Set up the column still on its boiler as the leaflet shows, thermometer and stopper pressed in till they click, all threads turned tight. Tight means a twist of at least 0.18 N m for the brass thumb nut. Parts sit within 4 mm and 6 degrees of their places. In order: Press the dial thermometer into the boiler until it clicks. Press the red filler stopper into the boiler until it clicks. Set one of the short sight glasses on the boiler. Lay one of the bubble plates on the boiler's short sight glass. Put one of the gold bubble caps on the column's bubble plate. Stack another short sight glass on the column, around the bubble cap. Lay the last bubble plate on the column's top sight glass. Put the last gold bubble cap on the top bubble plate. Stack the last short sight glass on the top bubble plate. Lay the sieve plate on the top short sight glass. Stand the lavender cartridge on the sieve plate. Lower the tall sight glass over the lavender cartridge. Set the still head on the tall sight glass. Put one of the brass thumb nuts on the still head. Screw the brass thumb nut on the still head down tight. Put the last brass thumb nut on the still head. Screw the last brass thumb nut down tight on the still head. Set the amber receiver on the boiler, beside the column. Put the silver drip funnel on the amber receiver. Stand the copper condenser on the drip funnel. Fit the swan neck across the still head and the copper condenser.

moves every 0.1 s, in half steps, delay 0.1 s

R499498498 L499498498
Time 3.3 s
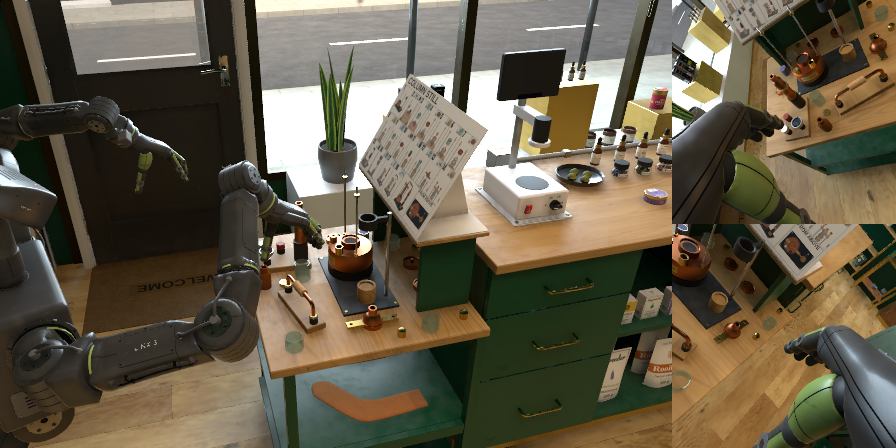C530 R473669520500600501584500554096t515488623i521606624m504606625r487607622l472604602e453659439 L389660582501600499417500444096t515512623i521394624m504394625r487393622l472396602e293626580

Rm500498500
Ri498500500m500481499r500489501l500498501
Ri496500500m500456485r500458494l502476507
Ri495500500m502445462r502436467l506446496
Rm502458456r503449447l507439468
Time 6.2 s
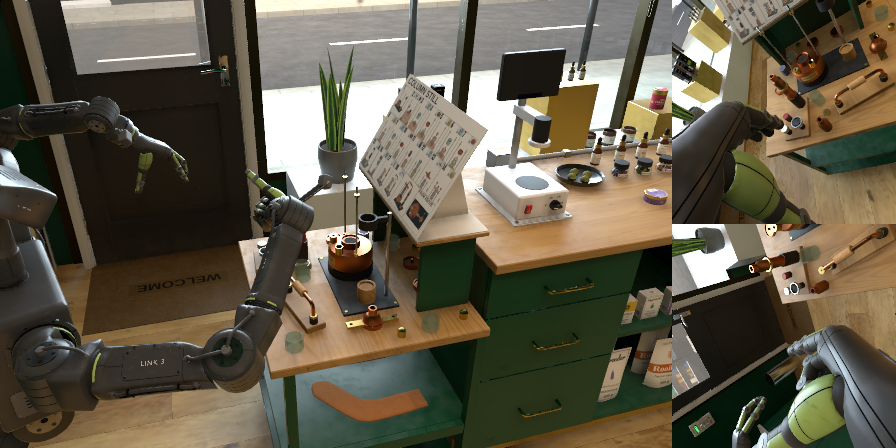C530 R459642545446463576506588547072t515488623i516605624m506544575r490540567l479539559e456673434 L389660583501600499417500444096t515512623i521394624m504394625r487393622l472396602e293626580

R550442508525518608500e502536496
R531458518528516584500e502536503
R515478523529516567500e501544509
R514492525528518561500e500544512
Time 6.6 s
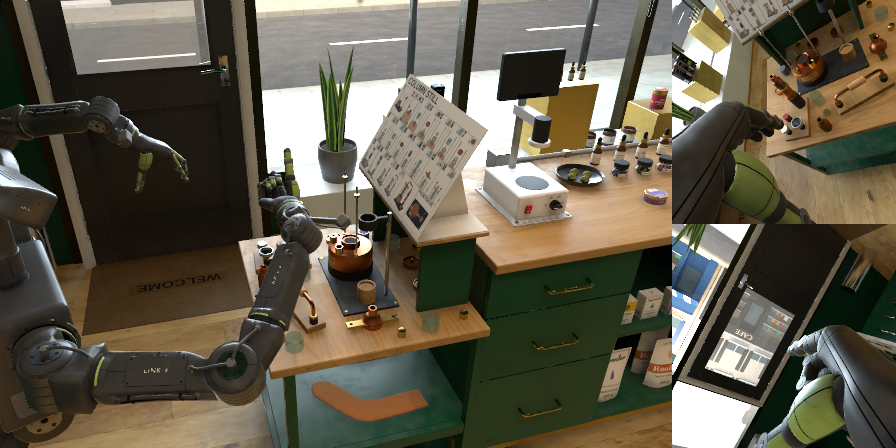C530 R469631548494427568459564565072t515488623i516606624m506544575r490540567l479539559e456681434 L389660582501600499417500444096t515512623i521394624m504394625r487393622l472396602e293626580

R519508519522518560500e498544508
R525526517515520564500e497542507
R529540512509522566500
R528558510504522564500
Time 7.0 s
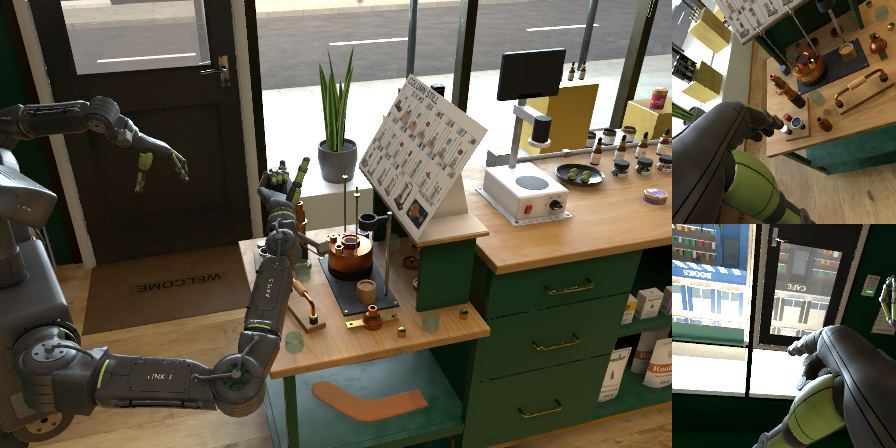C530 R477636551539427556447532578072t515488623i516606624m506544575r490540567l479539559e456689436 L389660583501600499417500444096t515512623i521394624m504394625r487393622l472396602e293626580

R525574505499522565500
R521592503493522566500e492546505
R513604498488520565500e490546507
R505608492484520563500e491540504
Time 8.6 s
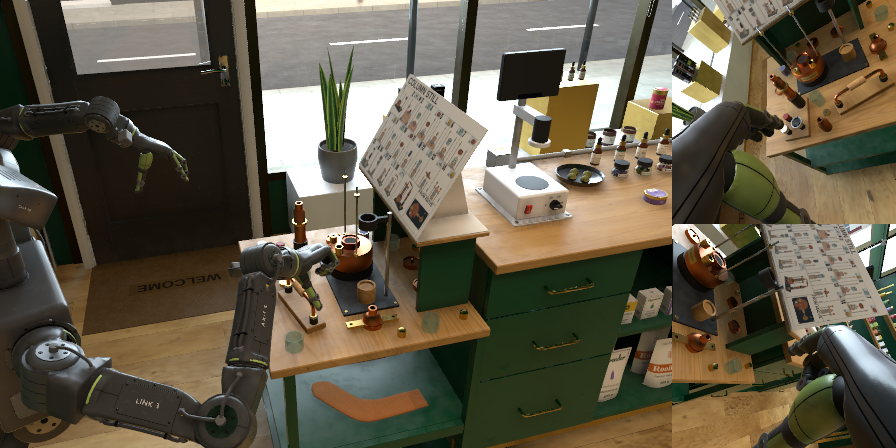C530 R492690505541591510538473589072t515488623i515606624m506544575r490540567l479539559e453691415 L389660582501600499417500444096t515512623i521394624m504394625r487393622l472396602e293626580

R484548439496528548500e491500468
R484538446496526541500e493494474
R485530455494522535500
R486524464496518527500
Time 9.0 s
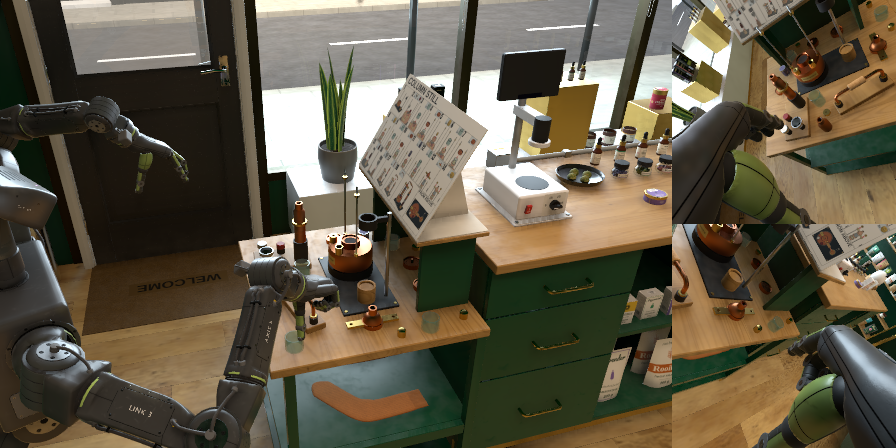C530 R488700493511599502560492579072t515488623i515606624m506544575r490540567l479539559e451691409 L389660582501600499417500444096t515512623i521394624m504394625r487393622l472396602e293626580

R487516473497514521500
R491508482497510514500
R496502491
hold
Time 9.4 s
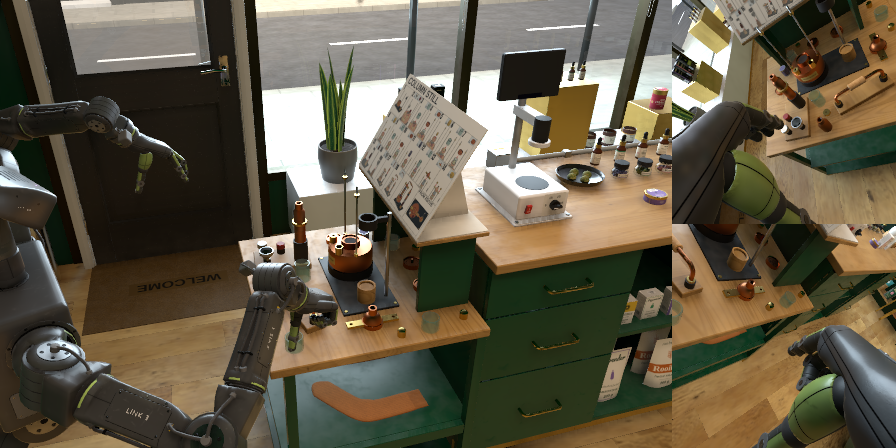C530 R486703489500600500567500575072t515488623i515606624m506544575r490540567l479539559e450691407 L389660582501600499417500444096t515512623i521394624m504394625r487393622l472396602e293626580

R497498499500500500500
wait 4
R497496499
hold
R497496499
hold
hold
hold
Lm500503500
Li498500500m500520498r500513502l500503502
Li496500500m500547483r501546492l502524507
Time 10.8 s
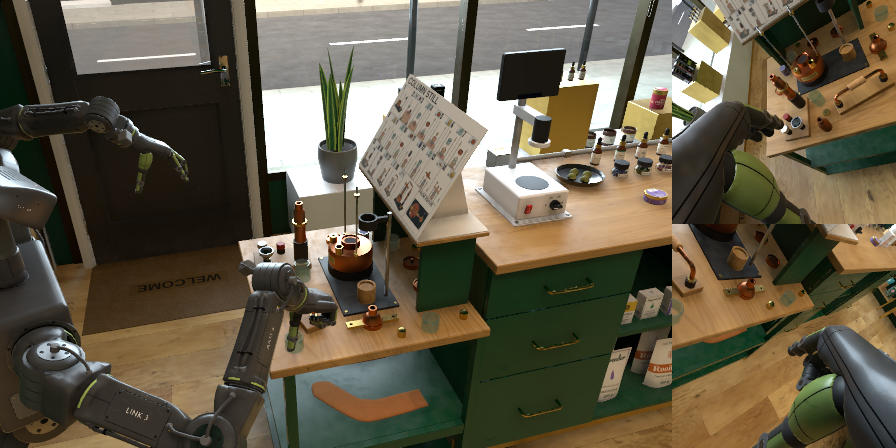C530 R485702489500600500567500575072t515488623i515606624m506544575r490540567l479539559e450691407 L389660582501600499417500444096t515512623i521394624m504396625r487393622l472396602e293626580

Li495500500m502556459r502561468l506556494
Lm502540454r502550450l507561465
Li498500500m502516467r501520456l504538454
Lr501504475l501510464
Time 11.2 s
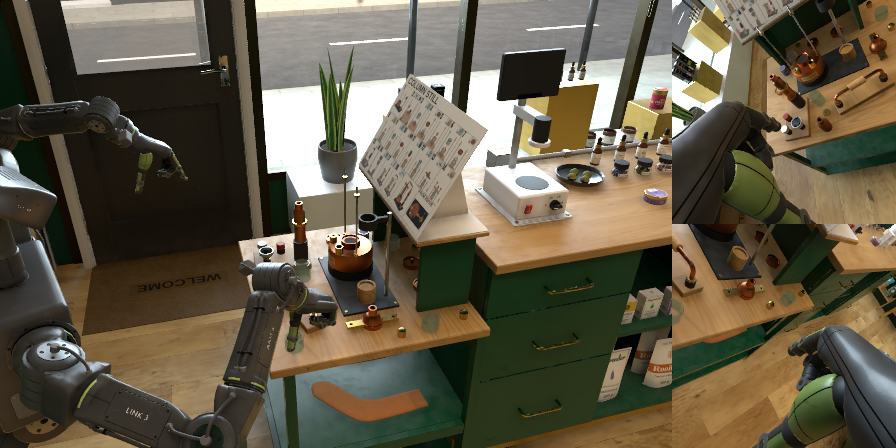C530 R485702489500600500567500575072t515488623i515606624m506544575r490540567l479539559e450691407 L389660582501600499417500444071t515512623i516396624m506456582r490459583l478459585e293626580

Lm500500496l500500488
hold
L497498502r500500498l501500498
L490496511501498497500l500499497
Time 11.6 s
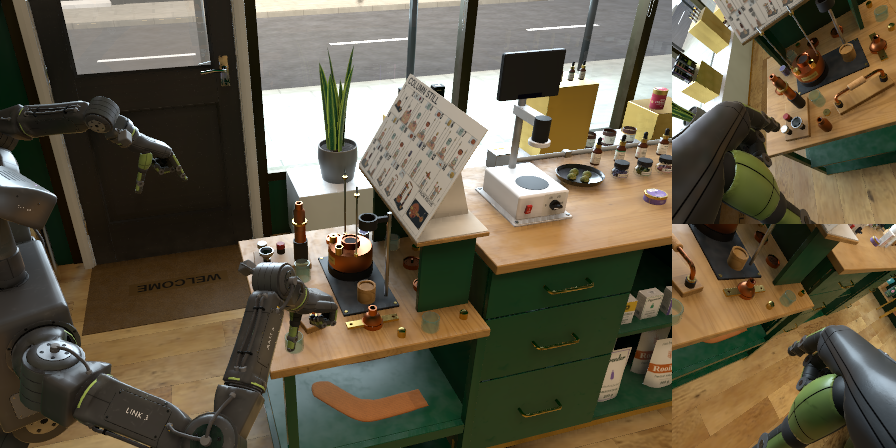C530 R485702489500600500567500575072t515488623i515606624m506544575r490540567l479539559e450691407 L389660582501600500417500444072t515512623i516395624m506456575r490460567l478462563e293626580

L480494525499494496500r500500499
L471492540501490494500l500499499e472518504
L461492557500488493500e463524505
L451496568499486491500l501500500e453538509
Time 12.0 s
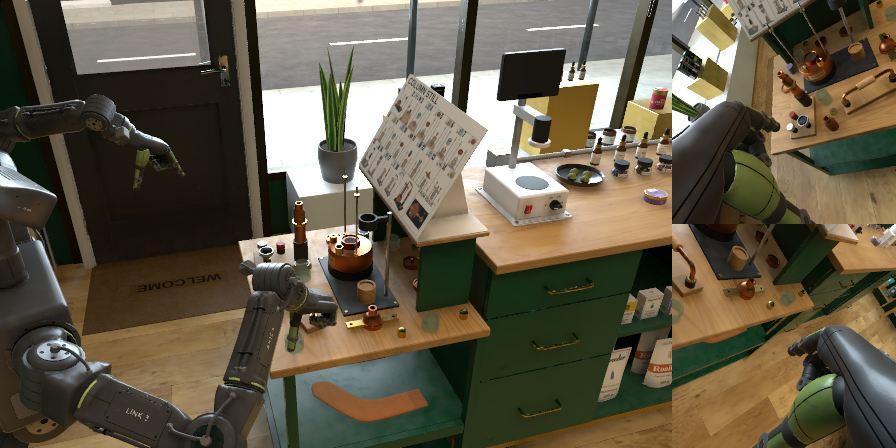C530 R485702489500600500567500575072t515488623i515606624m506544575r490540567l479539559e450691407 L384659589504600500420503440072t515512623i516395624m506456575r490460566l478461560e287630581

L444504575498484489500e449550514
L438512581496484491500e448562515
L435524583493484490500e452572517
L439540578492486491500e458582520
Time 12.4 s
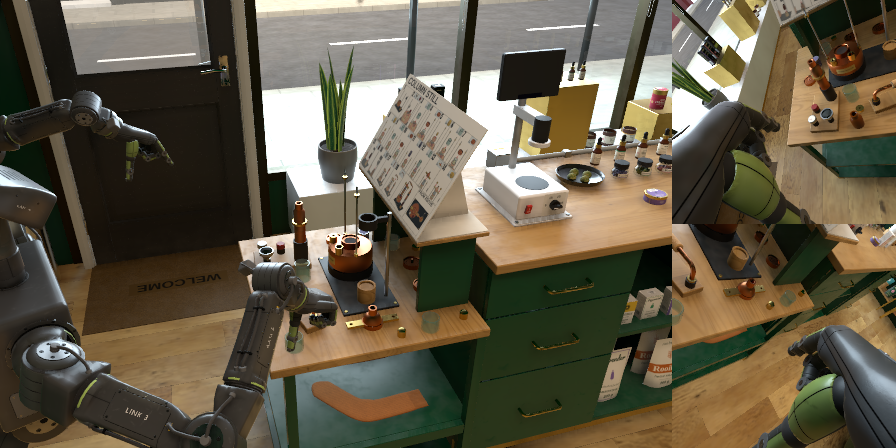C530 R485702489500600500567500575072t515488623i515606624m506544575r490540567l479539559e450691407 L372661606512599498428507431072t515512623i516395624m506456575r490460566l479461560e276644584

L450552573490490492500e466590525
L465566563490494495500e484596530
L482578552490498495500e496600531
L503584538489504498500e515598533
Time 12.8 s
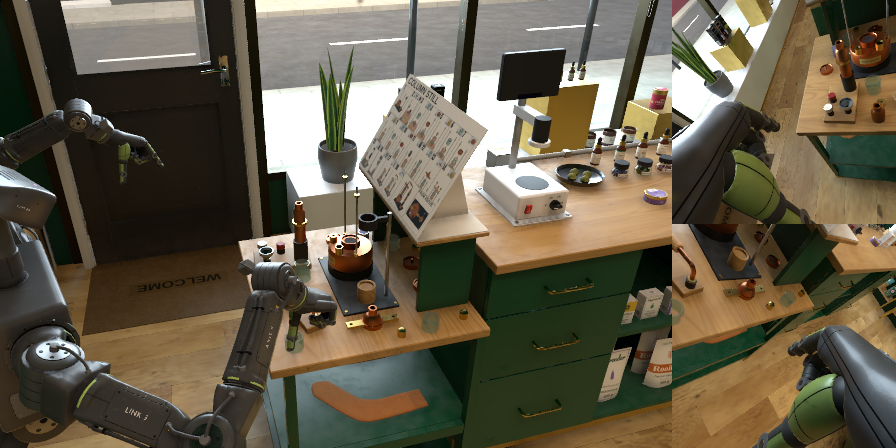C530 R485702489500600500567500575072t515488623i515606624m506544575r490540567l479539559e450691407 L363674621518598491433505426072t515512623i516395624m506456575r490460566l479461560e271665591

L527582520493510500500e534592538
L547582506494514502500e548590538
L564570492498520504500e564580537
L581560478502524506500e577564534
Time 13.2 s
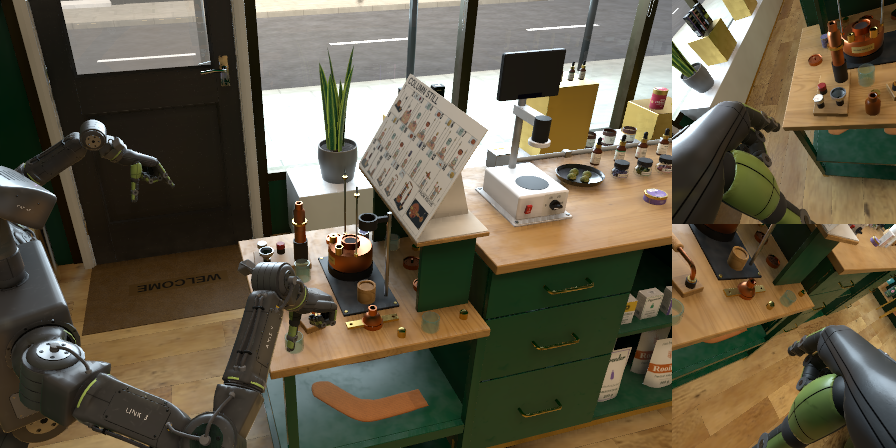C530 R485702489500600500567500575072t515488623i515606624m506544575r490540567l479539559e450690407 L370692625517597483427501432072t515512623i516395624m506456575r490460566l479461560e281684598

L591548467506526506500e585544531
L593536459509528506500e586532525
L586522456512528507500e587522520
L581512452514526507500e582508516
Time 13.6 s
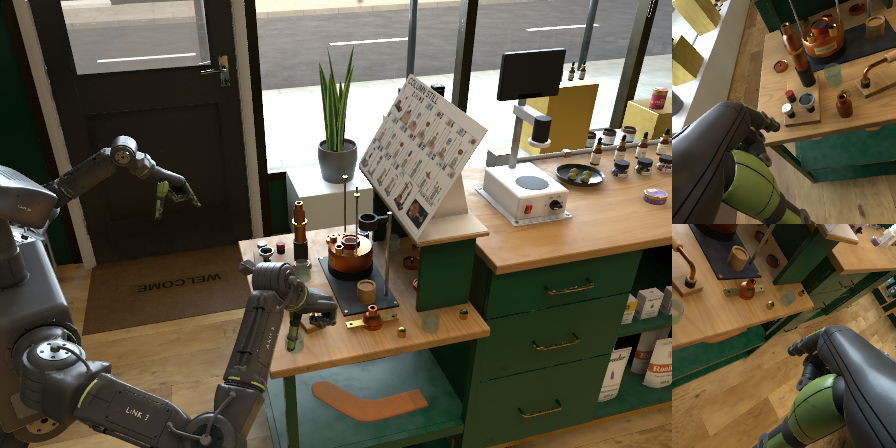C530 R485702489500600500567500575072t515488623i515606624m506544575r490540567l479539559e450691407 L389702618509598484414499448072t515512623i516395624m506456575r490460566l479461560e300692604

L572504453516522506500e574496511
L561498458515520505500e562496507
L549496466514516503500e553494504
L536496472511512502500e542494502
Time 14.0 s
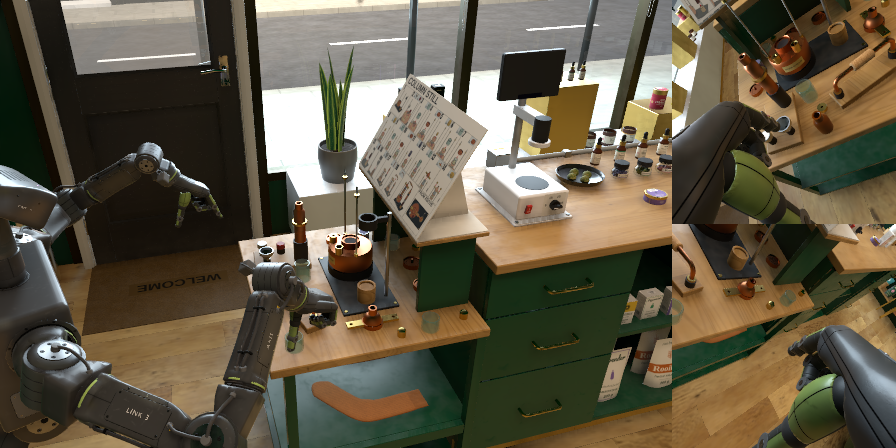C530 R485702489500600500567500575072t515488623i515606624m506544575r490540567l479539559e450691407 L404703609502600495407500463072t515512623i516394624m506456575r490460566l479461560e314691606

L525496479508510502500e532492501
L513496487506506501500
hold
hold
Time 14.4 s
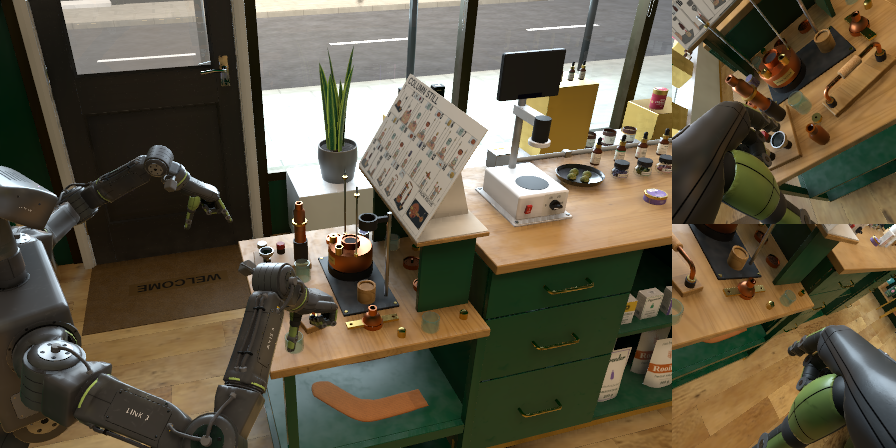C530 R485702489500600500567500575072t515488623i515606624m506544575r490540567l479539559e450691407 L409703606500600500405500469072t515512623i516394624m506456575r490460566l479461560e319690606

hold
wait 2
R499498498 L497496499
hold
hold
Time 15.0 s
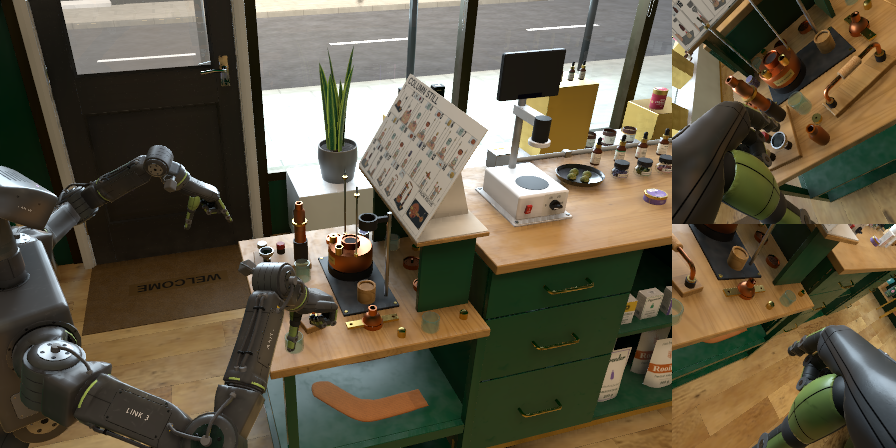C530 R485702489500600500567500575072t515488623i515606624m506544575r490540567l479539559e450691407 L409703606500600500405500469072t515512623i516394624m506456575r490460566l479461560e318690606

hold
B502501500
B510504501
B521508502
B531512504
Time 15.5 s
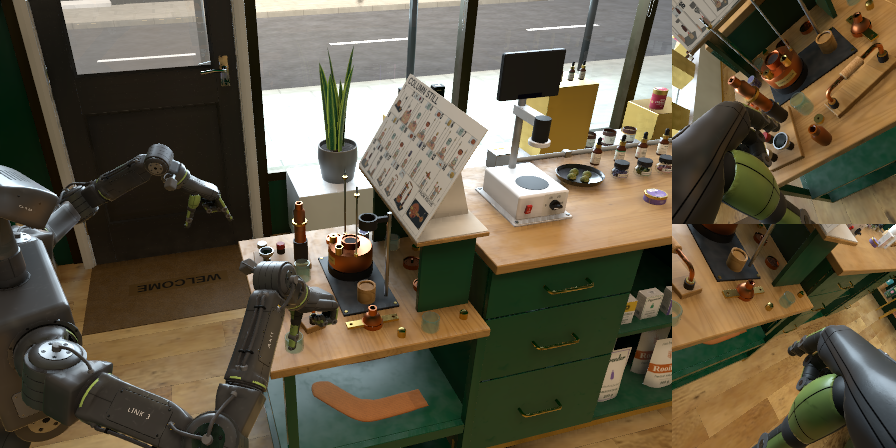C530 R487702492501600501567499575072t515488623i515606624m506544575r490540567l479539559e453691411 L410702609501600501405501468072t515512623i516395624m506456575r490460566l479461560e321690609

L504504507 B540516505
B548519505
B554521505
B557523506
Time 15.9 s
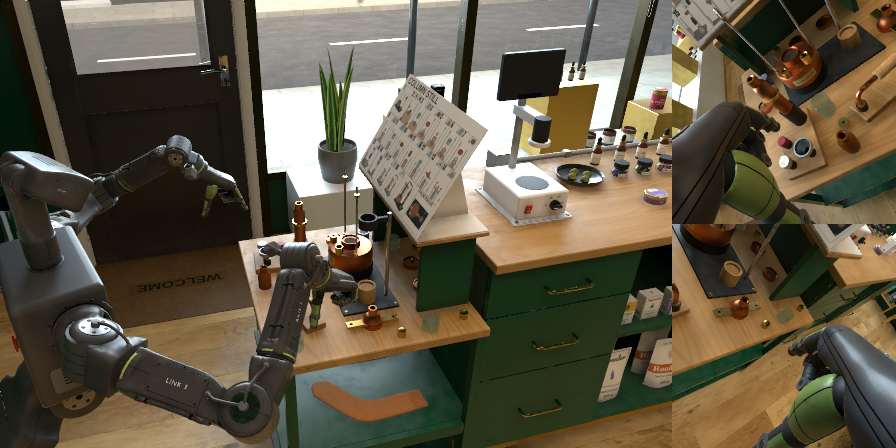C530 R500702512500600500565500576072t515488623i515606624m506544575r490540567l479539559e466691430 L421702628500600500406500467072t515512623i516394624m506456575r490460566l479461560e331690626

B558524507
B557523506
B554521506
B548519505
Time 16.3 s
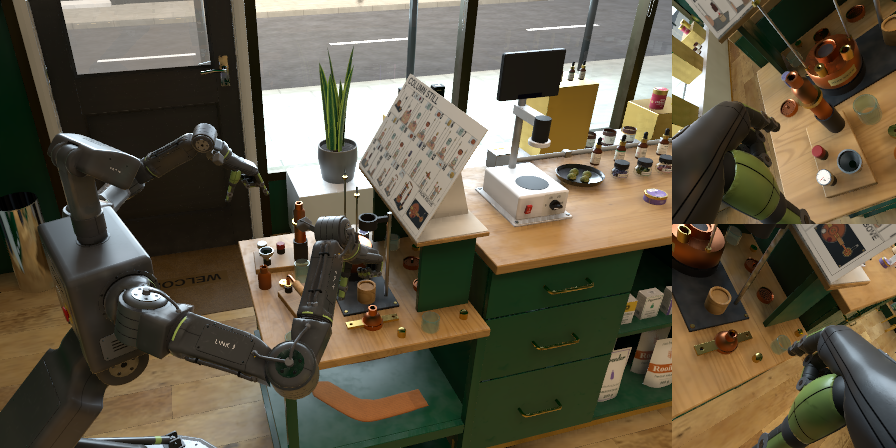C530 R514703538500600500564500577072t515488623i515606624m506544575r490540567l479539559e482691454 L433703652500600500406500465072t515512623i516394624m506456575r490460566l479461560e343690648

B542517505
B533513504
B523509503
B512505501
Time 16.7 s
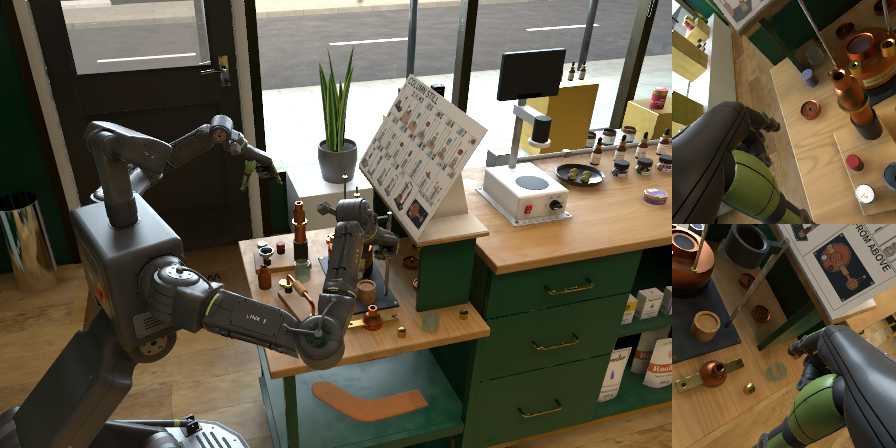C530 R523702553500600500563500578072t515488623i515606624m506544575r490540567l479539559e491691469 L440703666500600500407500464072t515512623i516394624m506456575r490460566l479461560e349690661

hold
hold
hold
hold
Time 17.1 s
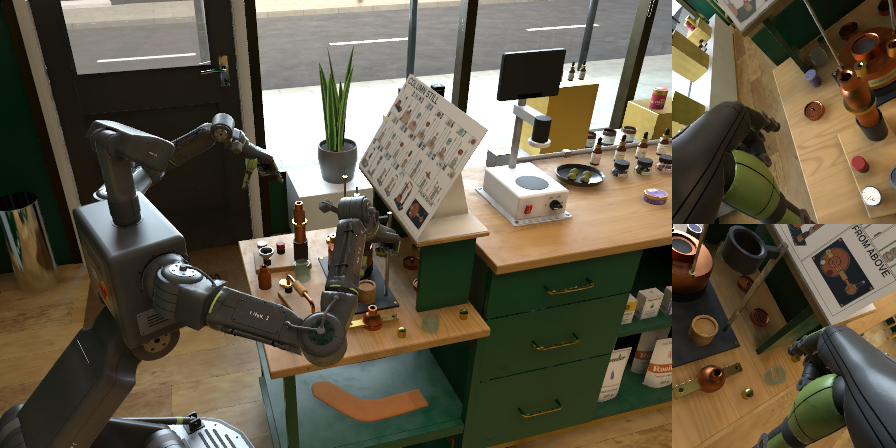C530 R522702553500600500563500578072t515488623i515606624m506544575r490540567l479539559e492691470 L440702666500600500407500464072t515512623i516394624m506456575r490460566l479461560e350690662

hold
hold
hold
hold
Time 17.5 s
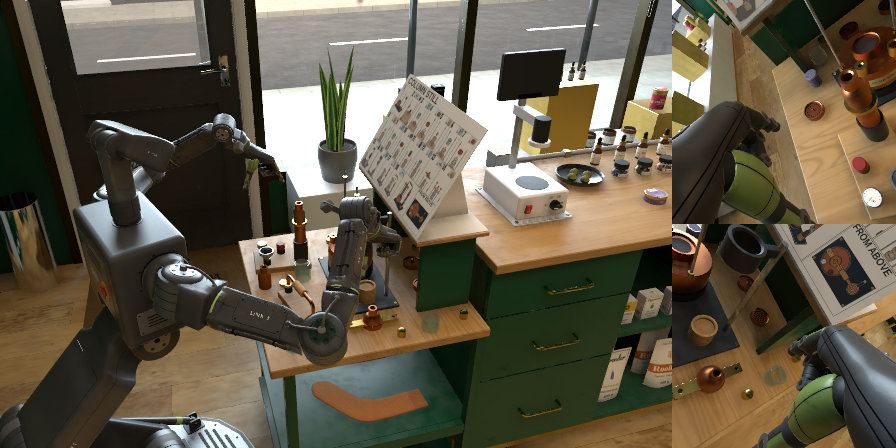C530 R523702554500600500563500578072t515488623i515606624m506544575r490540567l479539559e492691470 L441703666500600500407500464072t515512623i516394624m506456575r490460566l479461560e350690662

hold
hold
R500502500 L500502500
R499512498e501514502 L499512498e502514499
R497528499e500530500 L499528498e500530500
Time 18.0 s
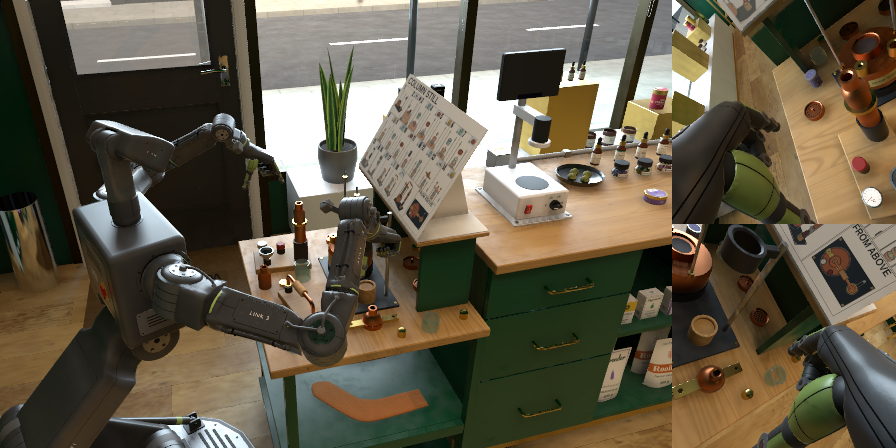C530 R523703553500600500563500578072t515488623i515606624m506544575r490540567l479539559e492692470 L441703666500600500407500464072t515512623i516394624m506456575r490460566l479461560e350691662

R497542499e500542500 L497542499e500542500
R499550498e499548498 L497550499e497548499
R499548498e499546498 L499548498e497546499
R499542498e500542500 L499540498e500542500
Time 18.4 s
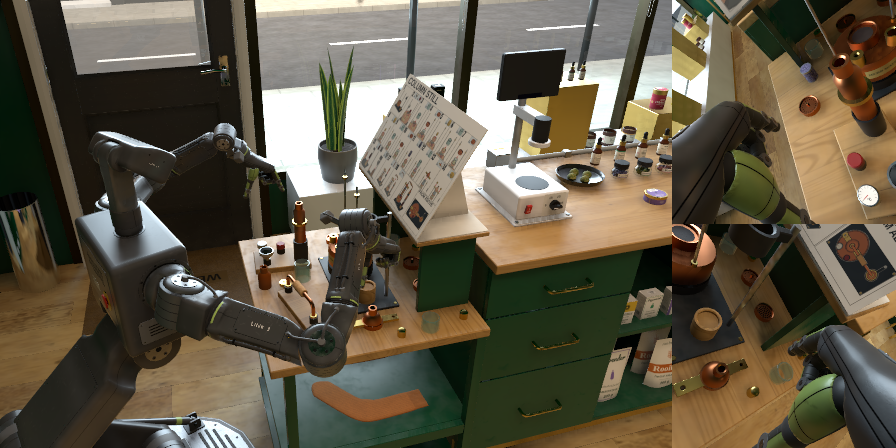C530 R523711553500600500563500578072t515488623i515606624m506544575r490540567l479539559e491699470 L440712666500600500407500464072t515512623i516394624m506456575r490460566l479461560e350698662

R499538498e500542500 L499538498e500542500
R499536498e501540502 L499536498e502540499
R497534499e501536502 L499532498e503536501
R497538499e500540500 L499538498e500540500
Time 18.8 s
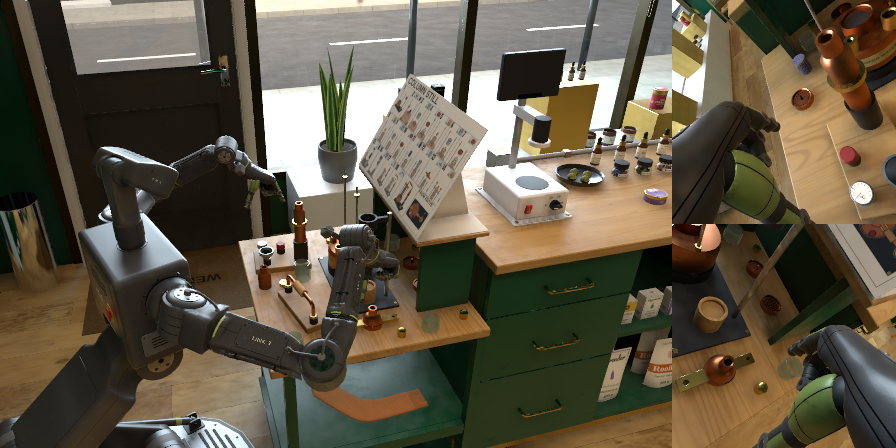C530 R523722553500600500563500578072t515488623i515606624m506544575r490540567l479539559e491710469 L441722666500600500407500464072t515512623i516394624m506456575r490460566l479461560e350709662

R499536498e501540502 L497538499e500540500
R499528498e503538505 L497528499e506538501
R499514498e503524505 L500512500e504526499
hold
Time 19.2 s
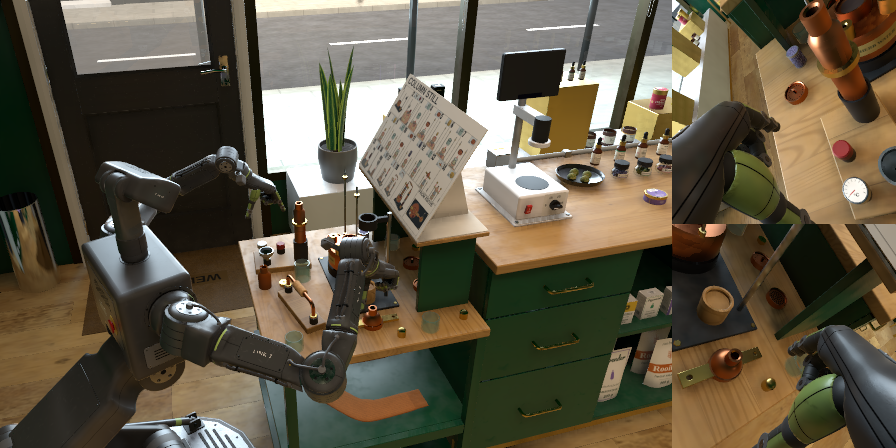C530 R523729553500600500563500578072t515488623i515606624m506544575r490540567l479539559e492718470 L440729666500600500407500464072t515512623i516395624m506456575r490460566l479461560e351717662

hold
L497500499
hold
Lt500498501i500502501
L494508487t500492502i500507502m500500499l500500499
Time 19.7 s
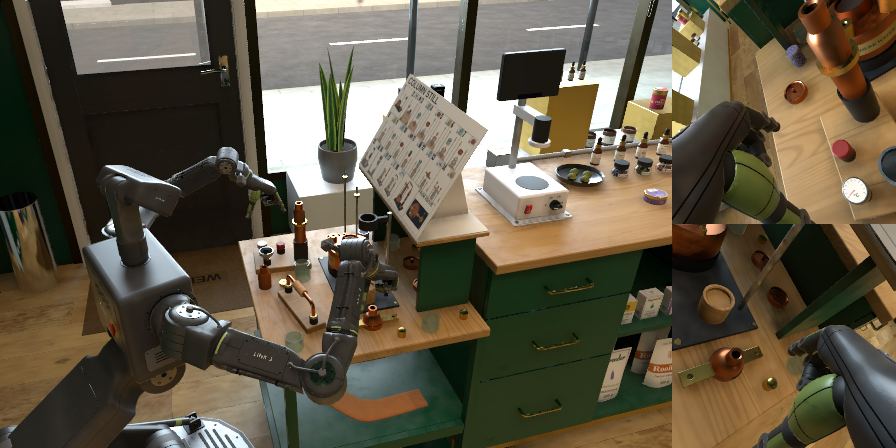C530 R523729553500600500563500578072t515488623i515606624m506544575r490540567l479539559e492718470 L441729666500600500407500464072t515512623i516395624m506456575r490460566l479461560e351716662

L485522474t500499500i500501500l500500499
L480534463t500489501i500510501l500500499
L480540458t500489500i500513500l500500501
L484542465498502501500i500514500m500500501l500500501
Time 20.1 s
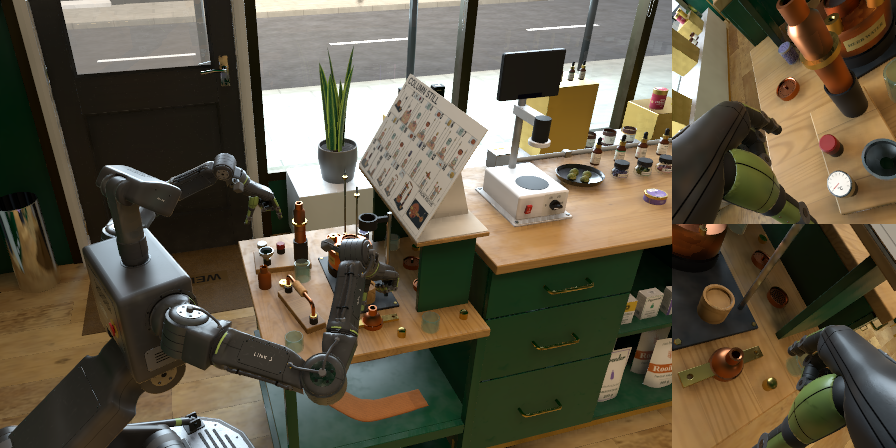C530 R523729553500600500563500578072t515488623i515606624m506544575r490540567l479539559e492718470 L438734661500600500407500464061t515505624i516403625m506456574r490460566l479461559e346719661

L489540476i500511500
L497528488t500496498i500512500
Lt500490499i500506500
L499500498t500488500i500505500
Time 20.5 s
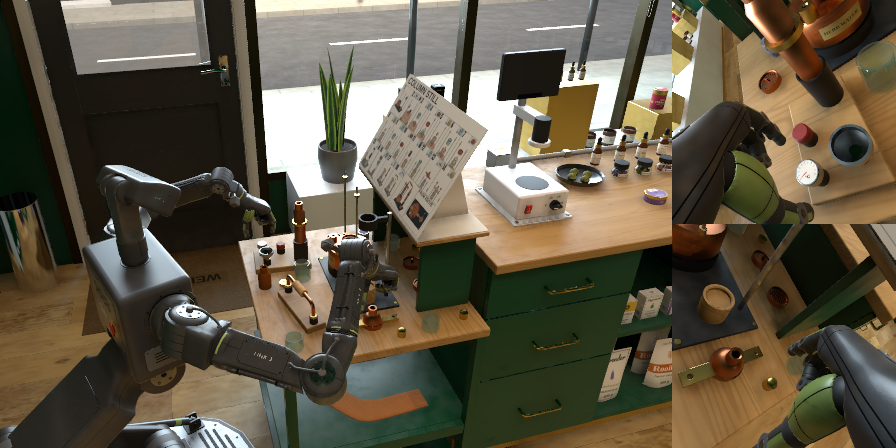C530 R523729553500600500563500578072t515488623i515606624m506544575r490540567l479539559e492718470 L436742656500600500406499465042t515495624i516420625m506456575r490460566l478461560e343721661

Lt500488500i500512499m500500499r500500499l501500499
Lt500499500i500502500r500501500
Lt500492499i500509499r500500499
L498508497t500501500i500495500r500500501
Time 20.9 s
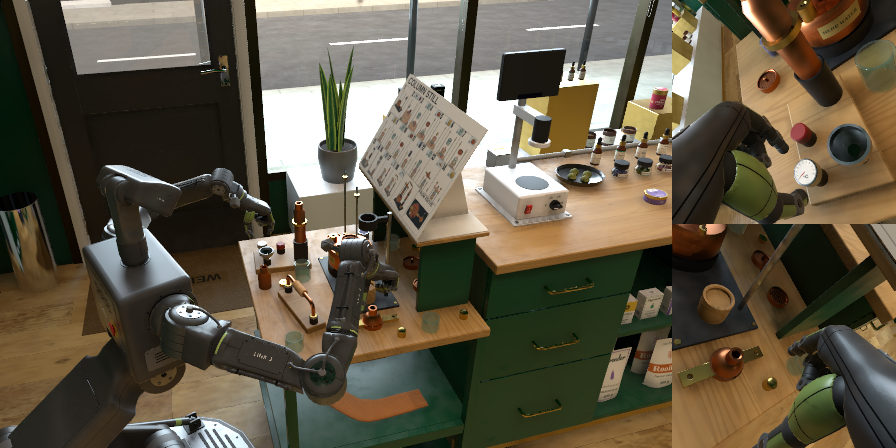C530 R523729553500600500563500578072t515488623i515606624m506544575r490540567l479539559e492718470 L436742656500600500406499465028t515484624i516427625m506456574r490460566l479461559e343721661

L498528494m500500501l500500501
L500540493t500503501
L498538494
L498526497i499499500
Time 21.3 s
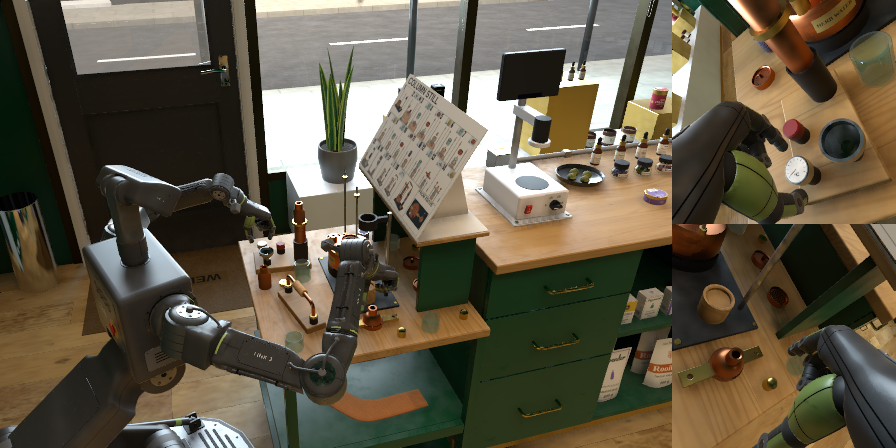C530 R523729553500600500563500578072t515488623i515606624m506544575r490540567l479539559e492718470 L436748655499600499406499465029t515484624i516423625m506456575r490460567l479461560e342723660

L499510498502500499500
hold
hold
Lt500494500i500504501
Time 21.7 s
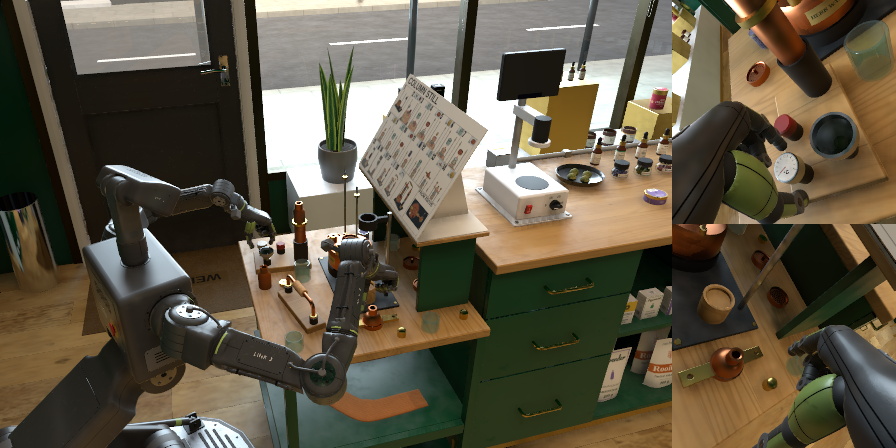C530 R523729553500600500563500578072t515488623i515606624m506544575r490540567l479539559e492718470 L436751655500600500406500465030t515484625i515422625m506456575r490460567l479461560e341724660

hold
Lt500494500i500505500
Lt500495500i500507500
Lt500495500i500507500
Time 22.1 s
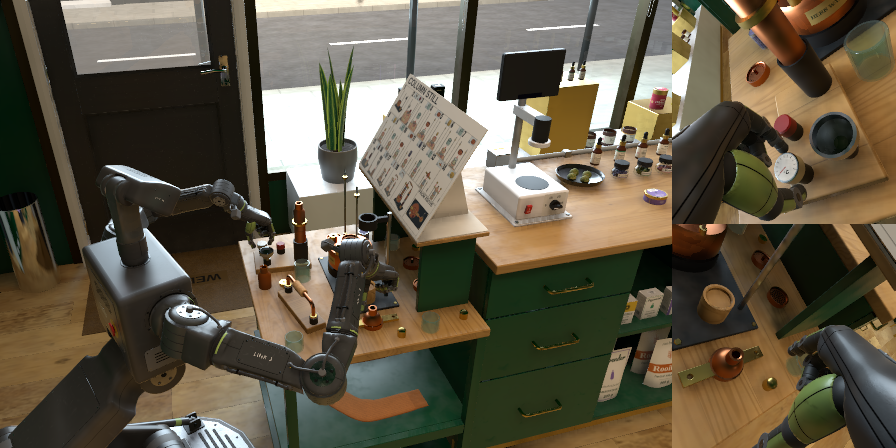C530 R523729553500600500563500578072t515488623i515606624m506544575r490540567l479539559e492718470 L436751655500600500406500465021t515478625i515428626m506456575r490460567l479461560e341724660

Lt500495500i500506500
Lt500495499i500502499
Lt500498499i500504499r500500499
Lt501484495i502518495m500500498r500500498l500500498
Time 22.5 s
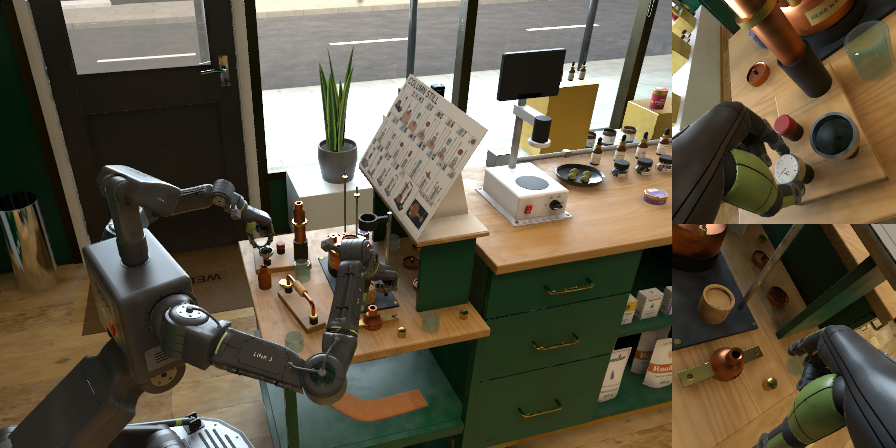C530 R523729553500600500563500578072t515488623i515606624m506544575r490540567l479539559e492718470 L436751655500600500406500465016t515474625i515430626m506456575r490460567l479461560e341724660

Lt503470489i505532488m500500497r500500497
Lt504461483i507540481m500500497r500500497l501500497
R497496499 Lm500500497r500500497
Lt504462483m500500497r500500497l501499497
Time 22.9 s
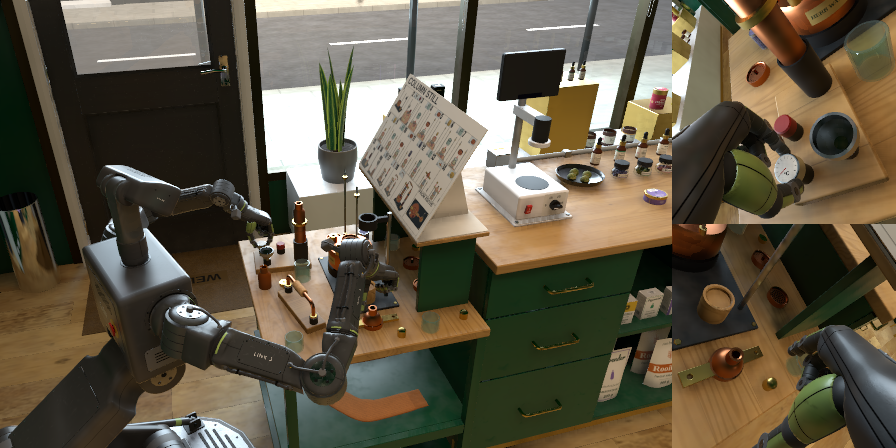C530 R523729553500600500563500578072t515488623i515606624m506544575r490540567l479539559e492718470 L436751655500600500406500465013t515472624i516433625m506456571r490460563l479461557e341724660

Lm500500497r500500497
Lt505462483m500500497r500500497l500500498
Lm500500497r500500497l500500498
hold
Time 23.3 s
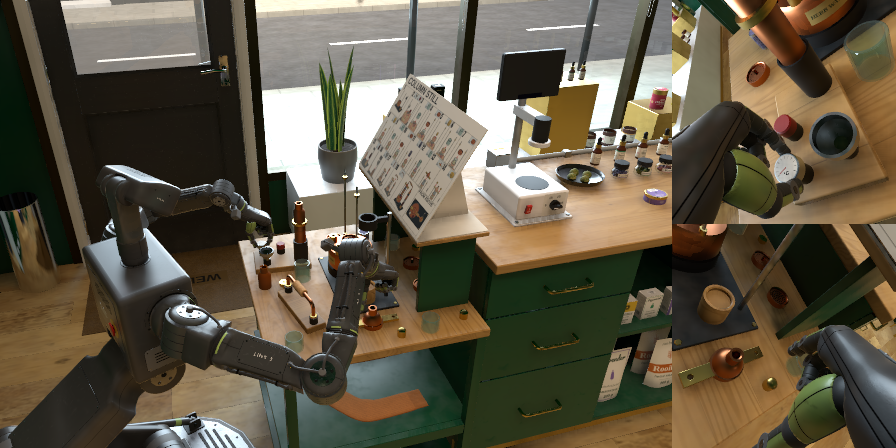C530 R523729553500600500563500578072t515488623i515606624m506544575r490540567l479539559e492717470 L436751655500600500406500465013t515472624i516433625m506456568r490460560l479460555e341724660

L497484499m500500497r500499497l500499498
L497458499
R499498498 L503436491
L511424476502500499500m500499498r499499499l500499499
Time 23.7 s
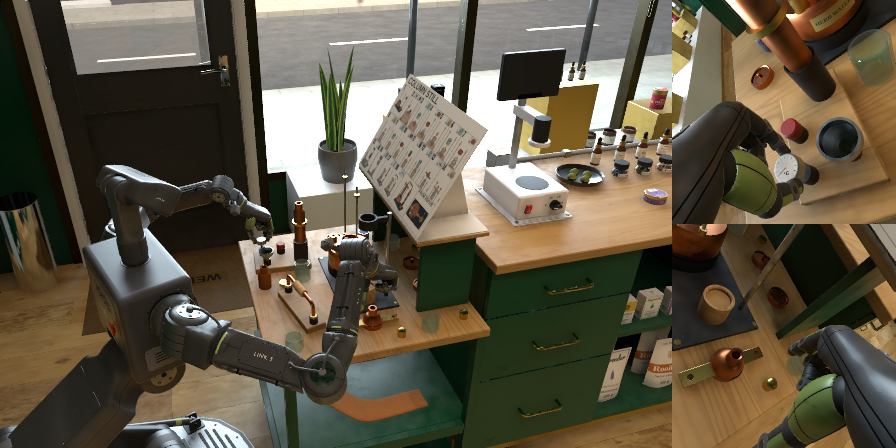C530 R523729553500600500563500578072t515488623i515606624m506544575r490540567l479539559e492717470 L437743655500600500406500465013t515472624i516433625m506456565r490459557l479459552e343722661

L520422461504500499500
L530418447506498498500e575468506
L539418439508498497500t506462483r500498499
L548422438506498498500
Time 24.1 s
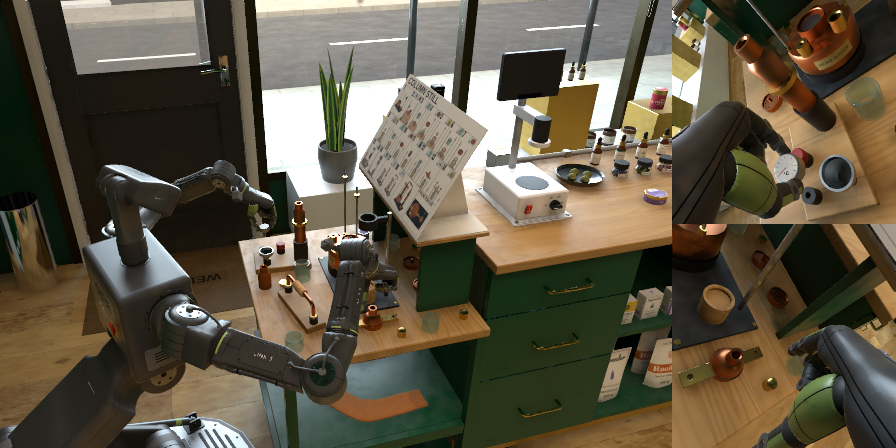C530 R523729553500600500563500578072t515488623i515606624m506544575r490540567l479539559e492717470 L443726644501600504407503464013t515472624i516433625m506455563r490458556l478459551e359715662

L557428441504498499500
L569434448504498499500
L581446459504498499500
L592460473503498501500
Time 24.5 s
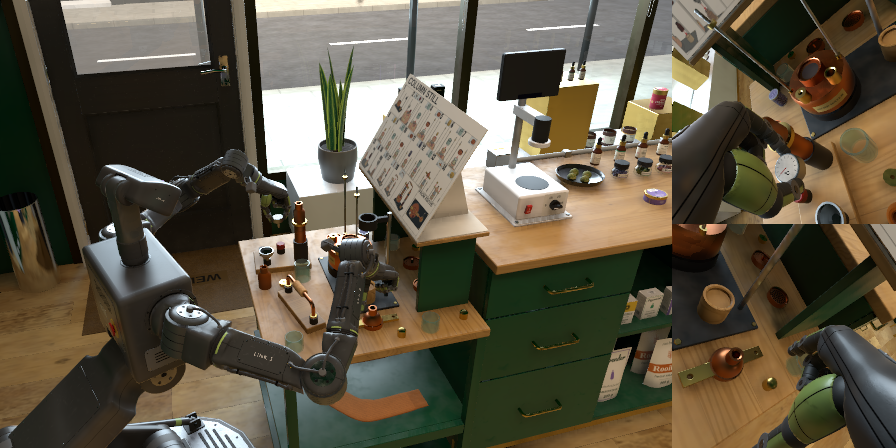C530 R523729553500600500563500578072t515488623i515606624m506544575r490540567l479539559e492717470 L458713634501600508407504463013t516472624i516433625m506455563r490457556l478459551e381707657

L600480492500496500500
L605502511497496499500
L597522528494496499500
L586538537492494498500
